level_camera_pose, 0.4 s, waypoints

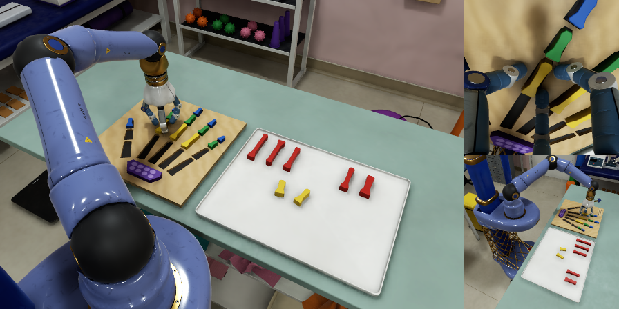R -203 712 844, 0 100 0, 93 0 -36, 36, tips 0 -28 146, 22 13 146, -21 13 146. Base. Camera 741, 0 71 71, 100 1 0
R449678461500600500593500464036t500500500i500500500m500500500 B500500500

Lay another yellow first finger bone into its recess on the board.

R449674461500600500593500464031t500503499i497498499m502498499
